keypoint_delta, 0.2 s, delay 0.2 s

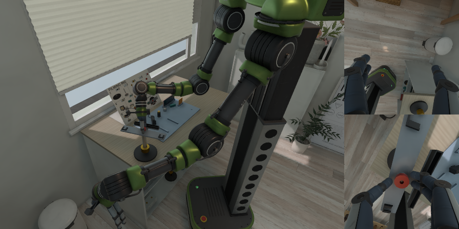R -161 789 905, -1 100 1, -10 -1 99, 38, tips 0 -28 145, 12 27 146, -12 27 146. L -243 783 405, -9 100 -4, -84 -6 54, 126, tips 0 75 145, 12 -74 147, -12 -74 147. Base. Camera 1803, 1 60 80, 100 -1 0

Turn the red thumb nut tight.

R499500500509499514495500481t500510499i500492499m500492499 L500500500 B500500500
